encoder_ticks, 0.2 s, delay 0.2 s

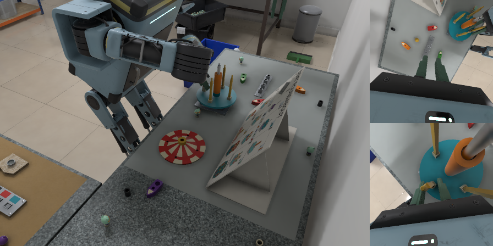R joints 115 3 -116 129 -136 62 81, 289 85 868, 25 42 -87, 86 -50 1, 30. L joints 136 60 -92 99 -67 93 -37, 485 299 1126, 5 -25 -97, -98 -18 0, 20. Torso joints 435. Base. Camera 687 -847 1549, -35 66 -66, 88 47 0
3358,2085,731,3513,496,2748,2973,30,3593,2726,998,3178,1288,3108,1630,20,435,0,0,2048

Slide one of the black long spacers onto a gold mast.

3435,2102,803,3551,602,2757,2953,30,3552,2700,981,3142,1245,3037,1696,40,434,0,0,2048
